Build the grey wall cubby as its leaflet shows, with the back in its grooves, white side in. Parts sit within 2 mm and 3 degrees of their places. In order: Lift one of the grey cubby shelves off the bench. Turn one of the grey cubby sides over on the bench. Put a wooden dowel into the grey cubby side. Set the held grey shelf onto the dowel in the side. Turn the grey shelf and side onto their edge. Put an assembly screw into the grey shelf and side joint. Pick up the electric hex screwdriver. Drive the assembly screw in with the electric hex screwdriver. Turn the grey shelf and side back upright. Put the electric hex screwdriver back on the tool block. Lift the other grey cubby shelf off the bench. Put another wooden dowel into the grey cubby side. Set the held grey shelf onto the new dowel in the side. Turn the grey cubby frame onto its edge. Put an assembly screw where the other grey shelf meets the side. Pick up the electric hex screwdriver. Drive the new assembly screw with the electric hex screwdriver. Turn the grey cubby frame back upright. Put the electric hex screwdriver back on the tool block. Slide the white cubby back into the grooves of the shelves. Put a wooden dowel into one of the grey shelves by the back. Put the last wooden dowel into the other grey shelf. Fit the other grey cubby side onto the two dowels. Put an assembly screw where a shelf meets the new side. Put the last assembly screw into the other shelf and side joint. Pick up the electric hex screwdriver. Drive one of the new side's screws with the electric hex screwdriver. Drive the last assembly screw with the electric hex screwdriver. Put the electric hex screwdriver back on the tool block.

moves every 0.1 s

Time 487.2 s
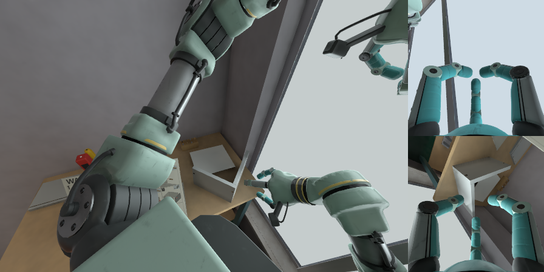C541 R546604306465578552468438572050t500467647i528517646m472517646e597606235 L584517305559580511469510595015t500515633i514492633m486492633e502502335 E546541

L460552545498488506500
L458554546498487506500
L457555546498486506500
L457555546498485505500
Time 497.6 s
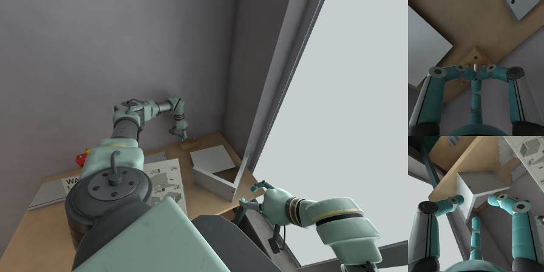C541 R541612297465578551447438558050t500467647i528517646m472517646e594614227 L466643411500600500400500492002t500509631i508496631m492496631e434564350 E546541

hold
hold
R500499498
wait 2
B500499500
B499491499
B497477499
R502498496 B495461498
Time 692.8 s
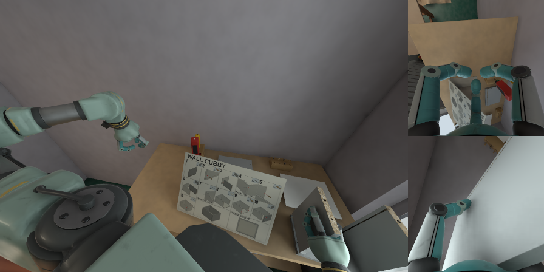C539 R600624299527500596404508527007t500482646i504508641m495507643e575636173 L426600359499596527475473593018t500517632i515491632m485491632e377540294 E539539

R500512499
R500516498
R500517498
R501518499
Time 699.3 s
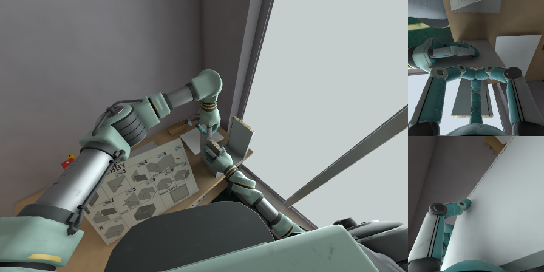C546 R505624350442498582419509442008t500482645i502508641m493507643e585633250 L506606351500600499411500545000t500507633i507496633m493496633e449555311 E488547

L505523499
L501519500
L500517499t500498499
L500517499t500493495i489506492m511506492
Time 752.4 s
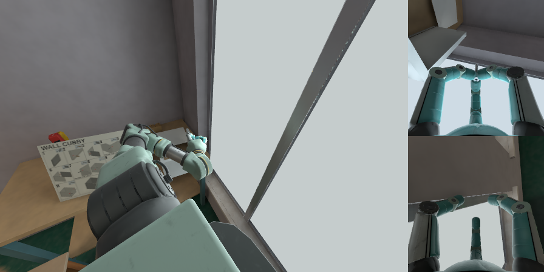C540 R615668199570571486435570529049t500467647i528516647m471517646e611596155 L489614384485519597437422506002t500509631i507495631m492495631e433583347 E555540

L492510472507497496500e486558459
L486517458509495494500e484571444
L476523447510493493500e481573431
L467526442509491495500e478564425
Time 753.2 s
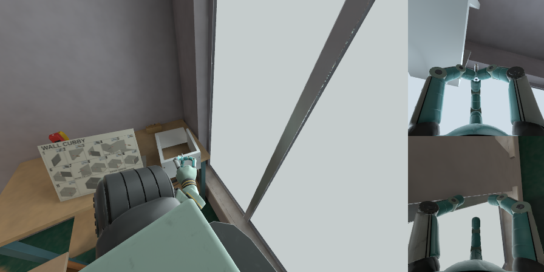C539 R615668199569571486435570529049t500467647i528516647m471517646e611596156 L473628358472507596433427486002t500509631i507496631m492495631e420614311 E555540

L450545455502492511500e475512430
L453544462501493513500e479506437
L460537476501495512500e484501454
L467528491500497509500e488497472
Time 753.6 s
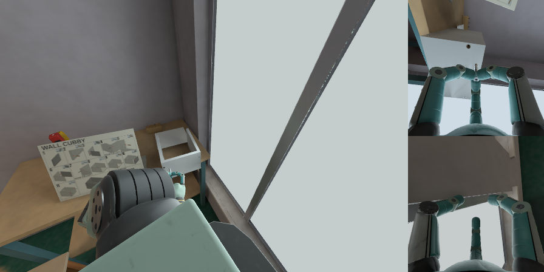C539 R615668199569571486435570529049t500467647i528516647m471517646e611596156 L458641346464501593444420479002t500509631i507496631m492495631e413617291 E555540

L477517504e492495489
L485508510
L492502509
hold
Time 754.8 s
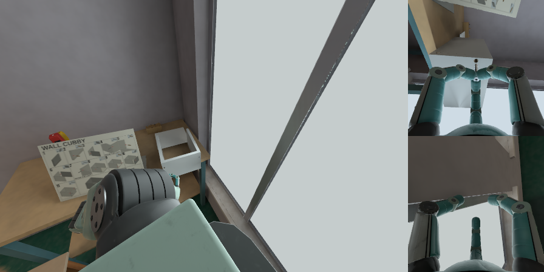C539 R615668199569571486435570529049t500467647i528516647m471517646e611596156 L452646348463500593448417479002t500509631i507496631m492495631e411615289 E555540

hold
L499499500
L499499500
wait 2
L498499501
L497499503500501500500
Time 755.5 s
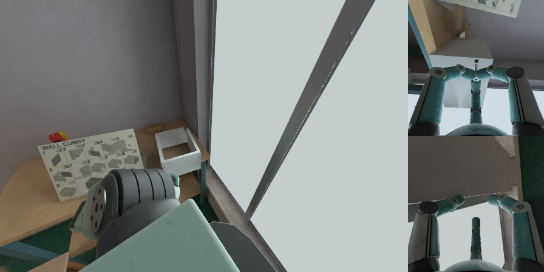C539 R615668199569571486435570529049t500467647i528516647m471517646e611596156 L452646348463500593448417479002t500509631i507496631m492495631e411615289 E555540

L496499504500502500500
L496499505
L497499503500502500500
hold
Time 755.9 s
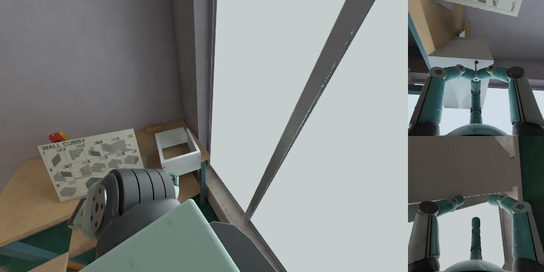C539 R615668199569571486435570529049t500467647i528516647m471517646e611596156 L451646350464500593448417480002t500509631i507496631m492495631e410614291 E555540

hold
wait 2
L500498500
L500498501
L499498502
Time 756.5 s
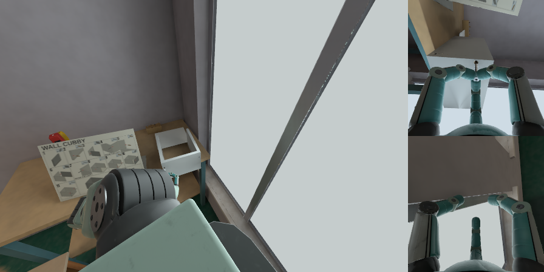C539 R615668199569571486435570529049t500467647i528516647m471517646e611596156 L451646350465500594447417481002t500509631i507496631m492495631e410613291 E555540

L498499504
L497499505
L497499506
L497499506
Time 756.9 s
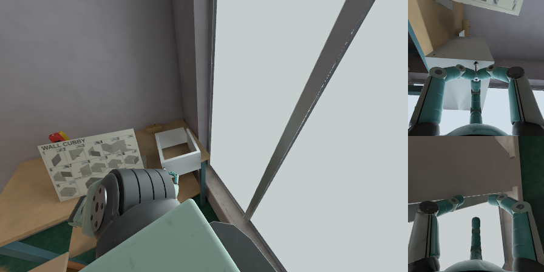C539 R615668199569571486435570529049t500467647i528516647m471517646e611596156 L451646352465500594447417480002t500509631i507496631m492495631e409613292 E555540

L497499506
L497499505
hold
hold
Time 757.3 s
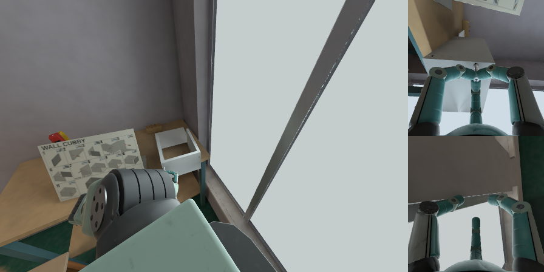C539 R615668199569571486435570529049t500467647i528516647m471517646e611596156 L450646353465500594447417480002t500509631i507496631m492495631e409612293 E555540

hold
L498499502
L498499504
L497499506
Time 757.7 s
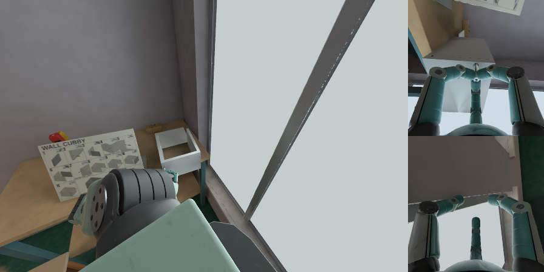C539 R615668199569571486435570529049t500467647i528516647m471517646e611596156 L450646354465500594447417481002t500509631i507496631m492495631e409612294 E555540

L497499506
L497499505
hold
hold
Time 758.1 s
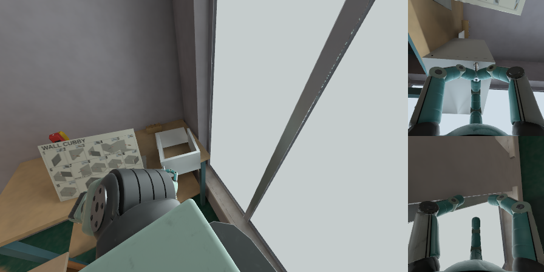C539 R615668199569571486435570529049t500467647i528516647m471517646e611596156 L449646355465500594447417480002t500509631i507496631m492495631e409612295 E555540

hold
hold
Lt500498499i497502498m503502498
Lt500499500i499500500m501500500
Lt500502500i501499500m499499500
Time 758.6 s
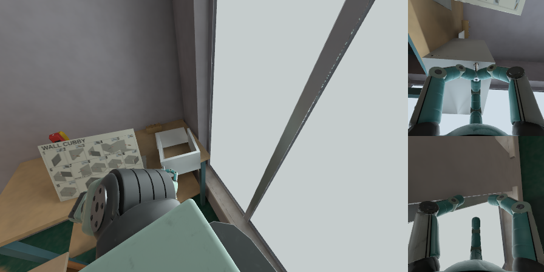C539 R615668199569571486435570529049t500467647i528516647m471517646e611596156 L449646355465500594447417480002t500510631i508496631m492495632e409612295 E555540

Lt500503500i502499500m498499500
Lt500504499i503498499m497498499
Lt500506500i506497500m494497500
Lt500505501i506497501
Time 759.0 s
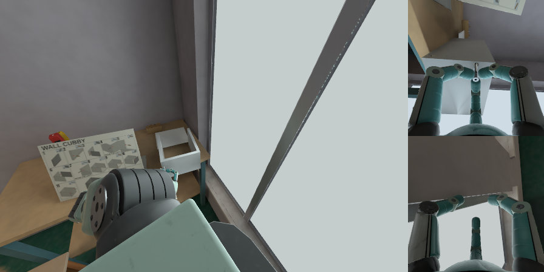C539 R615668199569571486435570529049t500467647i528516647m471517646e611596156 L449646355465500594447417480010t500514631i511494631m489493631e409611295 E555540

hold
Lm498499501
hold
Lt500501500
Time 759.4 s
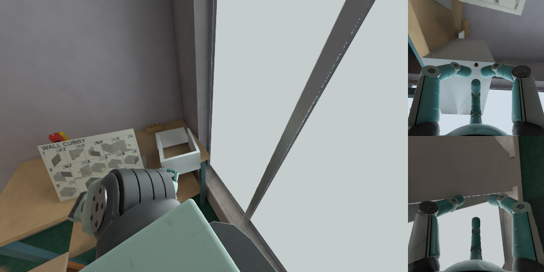C539 R615668199569571486435570529049t500467647i528516647m471517646e611596156 L449646355465500594447417480018t500517632i515492632m485491632e409611295 E555540

Lm499500500
hold
hold
hold
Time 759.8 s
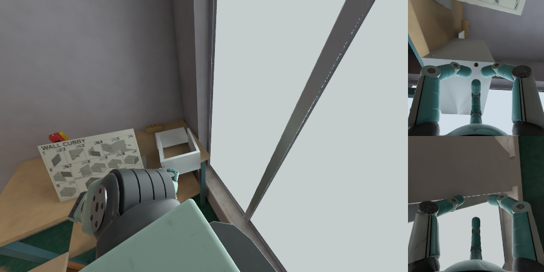C539 R615668199569571486435570529049t500467647i528516647m471517646e611596156 L449646355465500594447417480019t500518632i515491632m484491632e409611295 E555540

hold
hold
R498499499 L500499498
R494501496502501499500 L501499494
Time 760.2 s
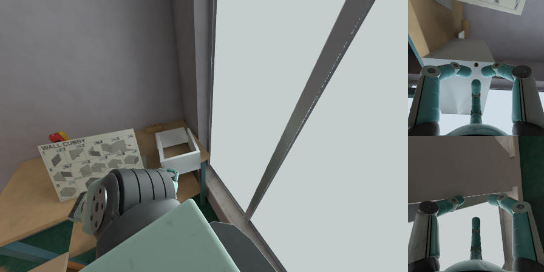C539 R615668199569571486435570529049t500467647i528516647m471517646e611596156 L449646355465500594447417480019t500518632i515491632m484491632e409611295 E555540

R489505492504503499500 L503499489
R478510484507506498500 L506502481498500500500
R469516476510508497500 L507508474495500499500t500501500i502499500m499499500
R461520470513510496500 L506519471489501497500e501505488
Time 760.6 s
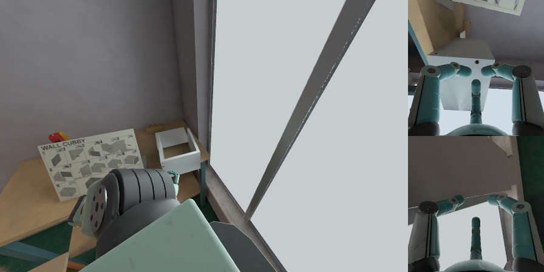C540 R610671196570570487437569536049t500467647i528516647m471517646e608599153 L451647351465502594447417482020t500518632i515491632m484491632e409613292 E555540

R459521469514510496500 L504532472483502495500
R464518473512509496500 L503544475478503494500
R472513480509507497500 L503553477475504493500
R483507488506504498500 L504558478473504493500
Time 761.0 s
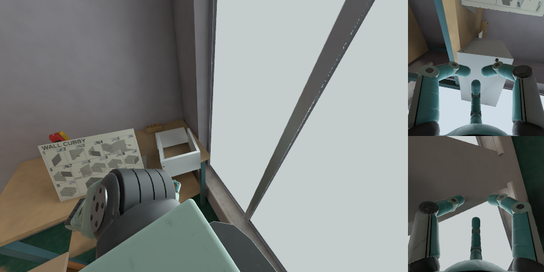C539 R601676188571569489444566549049t500467647i528516647m471517646e600606147 L452656344467518593443418496022t500519632i517491632m483490633e409613290 E555540

R491503494 L505561478473504494500e503499512
L506562477474503494500e506502514
Re502499502 L507563476474503495500
L508563476475502495500
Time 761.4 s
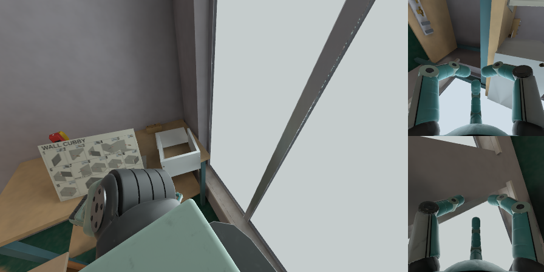C539 R598677186572569490446565553049t500467647i528516647m471517646e598607146 L454676337473544585439424520022t500519632i517490632m483490633e411614293 E555540

L507563476475502495500
L508563476475502495500
L508562476476502495500
L508561476476502495500
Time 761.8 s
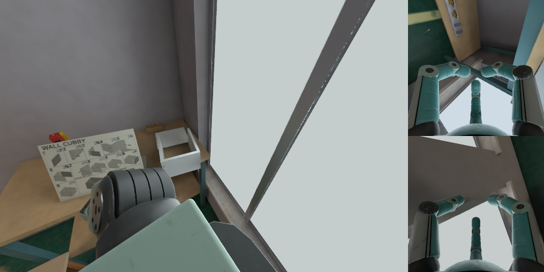C539 R598678186572569490446565553049t500467647i528516647m471517646e599607147 L457698329478568570436436542022t500519632i517490632m483490633e415616297 E555540

L507560477476502494500
L507560478476502494500
L506559479476501494500
L506558479476501495500
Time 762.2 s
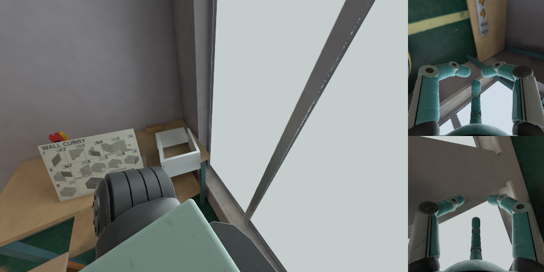C539 R598678186572569490446565553049t500467647i528516647m471517646e599607147 L459717322483584552434451557022t500519632i517490632m483490633e420619301 E555540

L506556480476500495500
L507555480476500494500e527512517
L507554481476500494500e530513515
L507553482477499494500
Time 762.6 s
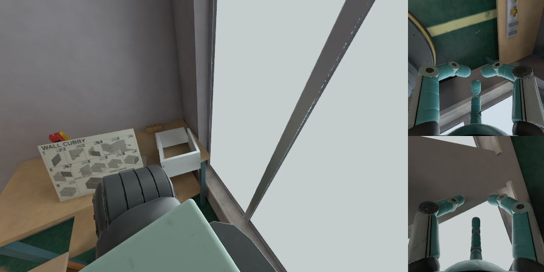C539 R597677186572569490446565553049t500467647i528516647m471517646e598607146 L461735315488595530432470567022t500519632i517490632m483490633e428623305 E555540

L507549484478499494500
L506540488482499495500
L505529492487499496500
L503517496492499497500
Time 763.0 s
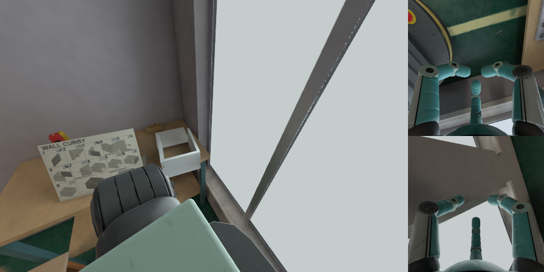C539 R597677186572569490446565553049t500467647i528516647m471517646e598607146 L463749310492599510430487570022t500519632i517490632m483490633e437627307 E555540

hold
L500502499
hold
hold
hold
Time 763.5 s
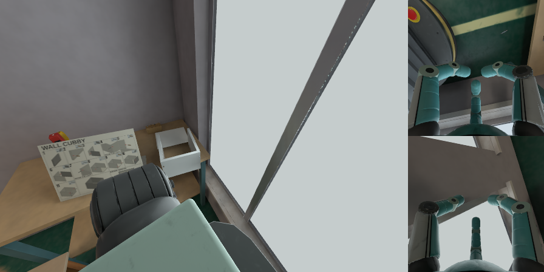C539 R597677186572569490446565553049t500467647i528516647m471517646e598607146 L464751310494600506429491570022t500519632i517490632m483490633e440628308 E555540

hold
hold
R500499501
hold
hold
hold
R499499500
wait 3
R499501499 L500501500
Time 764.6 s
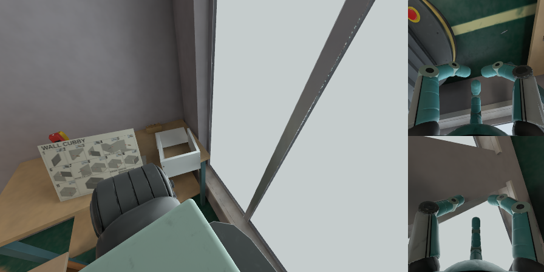C539 R597677187572569490446565553049t500467647i528516647m471517646e598607147 L464751310494600506429491570022t500519632i517490632m483490633e440628308 E555540

R499504499e501505500 L500504500e501505502
R499509499e501509500 L500509500e501510502
R500514500e501515500 L500514499e500515502
R500518500e501520500 L499519500e499520501
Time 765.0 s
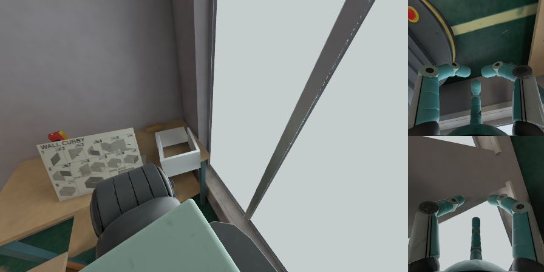C539 R597678186572569490446565553049t500467647i528516647m471517646e598607147 L464751310494600506429491570022t500519632i517490632m483490633e440628308 E555540

R500523500e500525500 L500523500e499525501
R500528499e500529500 L499528500e500529500
R499533499e500532501 L500533499e503533499
R499535499e500533502 L500536499e505535497
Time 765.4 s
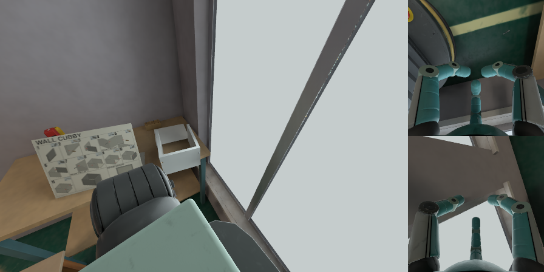C539 R598678186572569490446565553049t500467647i528516647m471517646e598607147 L464752310494600506429491570022t500519632i517490632m483490633e440628308 E555540

R499535500e500532502 L500535500e505534498
R500532500e500531501 L500532500e503532499
R500530500e500530500 L499529500e500530500
R499529499e501529500 L499529500e500530500
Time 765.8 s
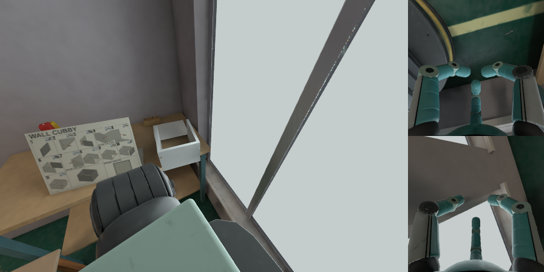C539 R598679187572569490446565553049t500467647i528516647m471517646e598608147 L464753310494600506429491570022t500519632i517490632m483490633e442629307 E555540

R499529499e501529500 L499529499e500530500
R499528499e501529500 L499528500e499529500
R499527500e501529499 L500527500e499529501
R499527500e500529500 L500528500e499529501
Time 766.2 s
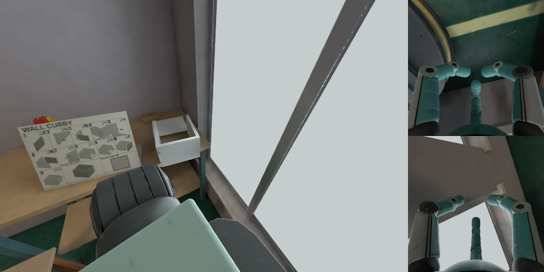C539 R597679186572569490446565553049t500467647i528516647m471517646e598609148 L464753310494600506429491570022t500519632i517490632m483490633e441630307 E555540

R500527499e500529499 L499528500e499529501
R500529499e500529500 L499530499e501530500
R500529499e500529500 L500529500e500530500
R499529500e500529500 L500528500e500530500
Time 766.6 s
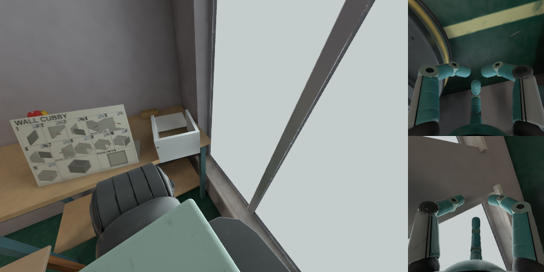C539 R598679186572569490446565553049t500467647i528516647m471517646e598608147 L464753310494600506429491570022t500519632i517490632m483490633e441629307 E555540

R499528500e500529500 L500527500e499529500
R499527500e500529500 L500527499e499528501
R499528500e501529500 L499529500e500529500
R499528499e501529500 L500529500e500530500
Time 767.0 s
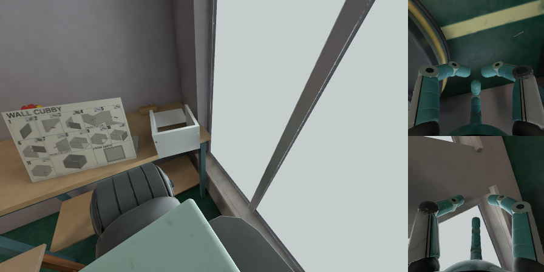C539 R597679187572569490446565553049t500467647i528516647m471517646e598609147 L464753310494600506429491570022t500519632i517490632m483490633e441630307 E555540

R500530499e501530501 L500530500e501531500
R500529500e501530500 L500529500e500530500
R500530500e500530500 L500529499e501530500
R500528500e500529500 L500528500e500529500
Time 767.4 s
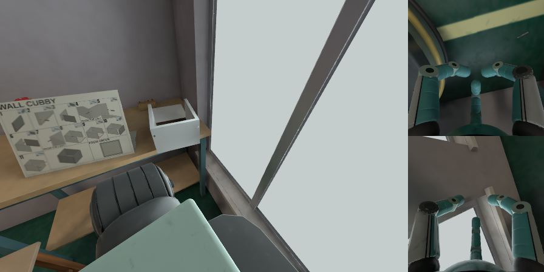C539 R598679186572569490446565553049t500467647i528516647m471517646e598609147 L464753310494600506429491570022t500519632i517490632m483490633e441630307 E555540

R499529500e500529500 L500529500e501529500
R499527500e500529500 L500528500e499529501
R499529500e500530500 L500529500e500530500
R499529499e500530500 L500529500e500530500
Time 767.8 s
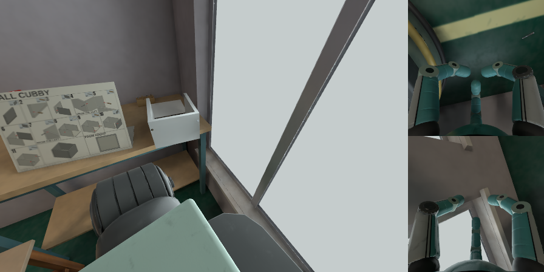C539 R597679187572569490446565553049t500467647i528516647m471517646e598608147 L464753310494600506429491570022t500519632i517490632m483490633e441629307 E555540

R500529499e501529500 L499529500e499530500
R500530499e501530500 L499530499e501531500
R500529500e501530500 L500530499e500531500
R500530500e500531500 L500530500e500531500
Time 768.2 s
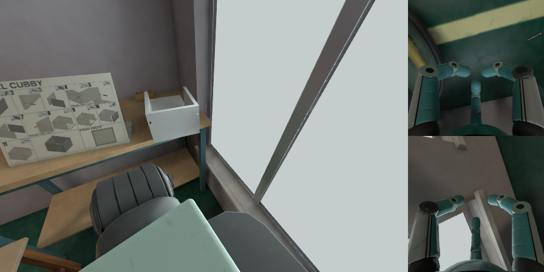C539 R597679186572569490446565553049t500467647i528516647m471517646e599609147 L464753310494600506429491570022t500519632i517490632m483490633e441630307 E555540

R500529500e500531500 L500530500e500531500
R499530500e500531500 L500529500e500531500
R499528499e500530499 L499528500e499529501
R499525499e500529498 L499525500e496527502
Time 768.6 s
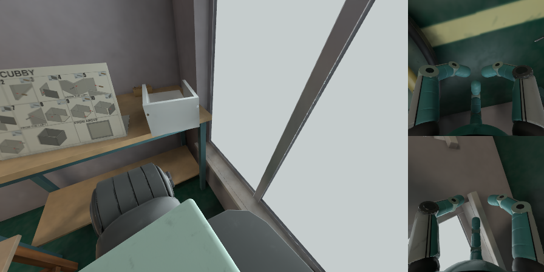C539 R597679187572569490446565553049t500467647i528516647m471517646e598608147 L464753310494600506429491570022t500519632i517490632m483490633e441629307 E555540

R500521500e501526497 L499521500e494524504
R500515500e501520498 L500516500e495519503
R500510500e501513499 L501510500e498513502
hold
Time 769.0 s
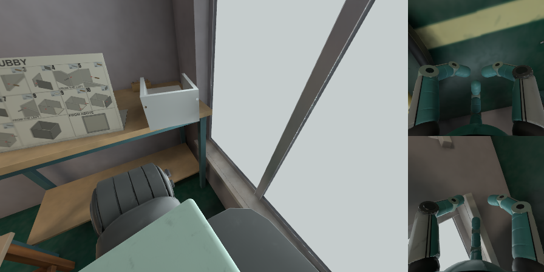C539 R598677186572569490446565553049t500467647i528516647m471517646e599607147 L464751310494600506429491570022t500519632i517490632m483490633e440628308 E555540

L500502500
hold
hold
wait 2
Le498502495
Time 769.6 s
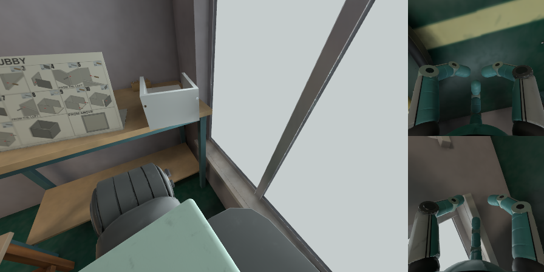C539 R598677186572569490446565553049t500467647i528516647m471517646e599607147 L464751310494600506429491570022t500519632i517490632m483490633e440628308 E555540

Le494503488
Le491505481
Le490506476
Le491506474
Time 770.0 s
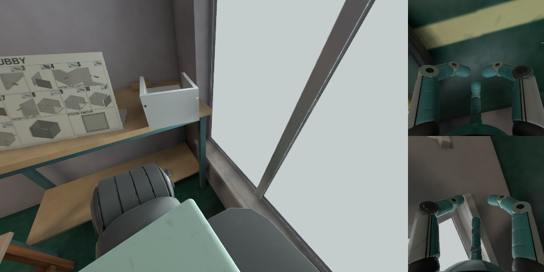C539 R598677187572569490446565553049t500467647i528516647m471517646e599607147 L464751310494600506429491570022t500519632i517490632m483490633e438629304 E555540

Le492506472
Le494507471
Le496507470
Le498508469
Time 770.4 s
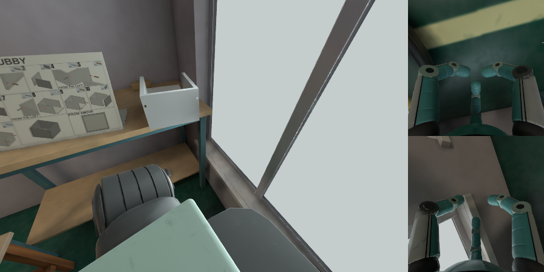C539 R598677186572569490446565553049t500467647i528516647m471517646e599607147 L464751310494600506429491570022t500519632i517490632m483490633e436631296 E555540

Le500508468
Le502508468
Le504508468
Le506508468
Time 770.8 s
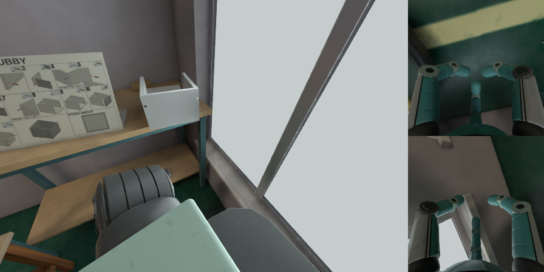C539 R598677187572569490446565553049t500467647i528516647m471517646e599607147 L464751310494600506429491570022t500519632i517490632m483490633e436633287 E555540

Le506507474
hold
hold
hold
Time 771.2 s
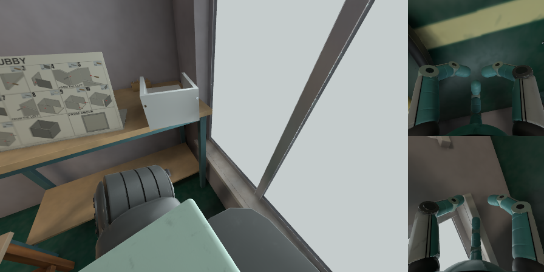C539 R598677187572569490446565553049t500467647i528516647m471517646e599607147 L464751310494600506429491570022t500519632i517490632m483490633e437635280 E555540

hold
hold
R500500500 L500500500
R500505500e500506500 L500505500e501506500
R500514500e500514500 L500514500e501514500
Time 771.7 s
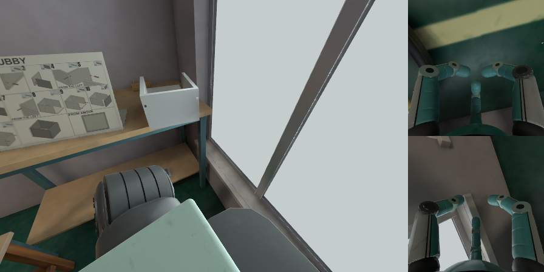C539 R598677187572569490446565553049t500467647i528516647m471517646e599607147 L464751310494600506429491570022t500519632i517490632m483490633e437635280 E555540

R499524500e500523501 L500524500e503524500
R499532500e500529502 L500532500e505530502
R499533500e500531502 L500534500e505532501
R500532500e500531501 L500532500e503531501
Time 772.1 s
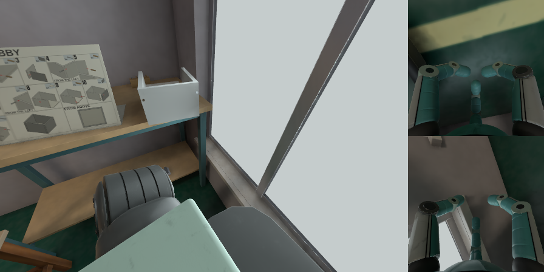C539 R597679187572569490446565553049t500467647i528516647m471517646e599609148 L464752310494600506429491570022t500519632i517490632m483490633e439636280 E555540

R500529499e500529500 L500529500e501530500
R500528499e500528500 L500528500e500529500
R500525499e501527499 L500526500e498528500
R500520500e501526497 L500521500e494526498
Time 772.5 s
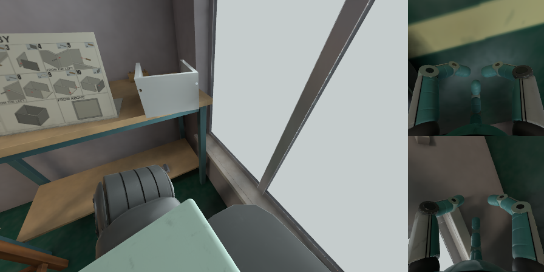C539 R598679187572569490446565553049t500467647i528516647m471517646e599609148 L464753310494600506429491570022t500519632i517490632m483490633e439636280 E555540

R499512500
hold
hold
hold
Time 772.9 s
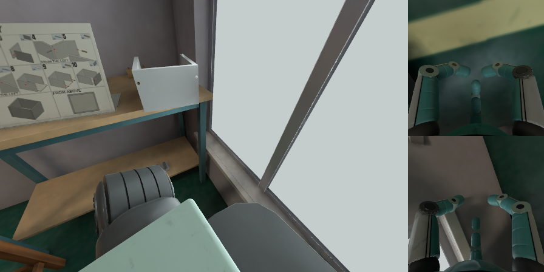C539 R598677187572569490446565553049t500467647i528516647m471517646e599607147 L464751310494600506429491570022t500519632i517490632m483490633e437635280 E555540

hold
B500504500
B502513499
B504526498
B506539497
